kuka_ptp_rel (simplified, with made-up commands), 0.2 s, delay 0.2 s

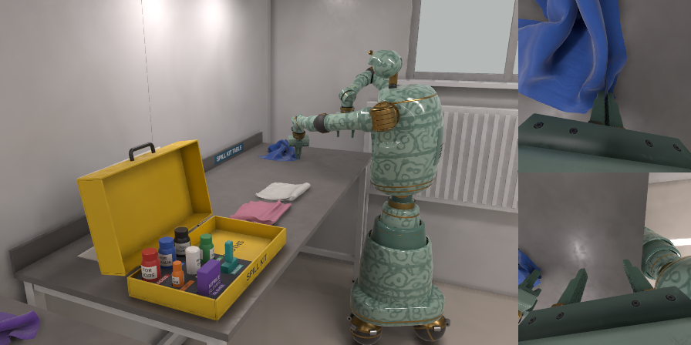R joints 134 48 -122 138 -103 83 -42, 344 -191 144, 0 0 -100, -99 -16 0, 65. L joints 87 -15 -90 36 106 -81 12, 585 -120 17, 11 -21 -97, -89 -46 0, 3. Torso joints 289. Base. Camera -260 2138 667, 41 -86 -30, -90 -43 -1

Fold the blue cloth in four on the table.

L: PTP_REL {A1 0.00, A2 0.42, A3 -0.08, A4 0.74, A5 -0.07, A6 0.01, A7 0.35}
L: GRIP(0.0)
